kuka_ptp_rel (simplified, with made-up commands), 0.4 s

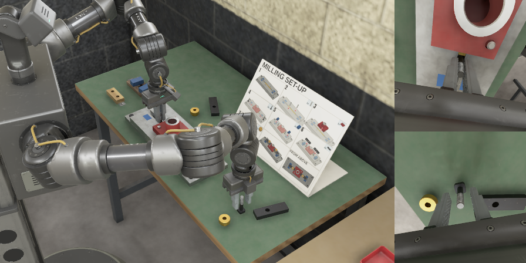R joints 107 33 -124 91 -65 14 47, 570 -306 43, 0 0 -100, 99 17 0, 34. L joints 108 21 -114 117 -67 7 109, 456 151 59, 0 0 -100, -97 -26 0, 10. Torso joints 696. Base. Camera 108 -1228 1163, 26 73 -64, 94 -34 -1

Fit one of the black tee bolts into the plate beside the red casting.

R: PTP_REL {A1 -0.03, A2 0.06, A3 -0.03, A4 -0.06, A5 0.02, A6 0.00, A7 -0.12}
R: GRIP(0.0)
L: GRIP(26.9)
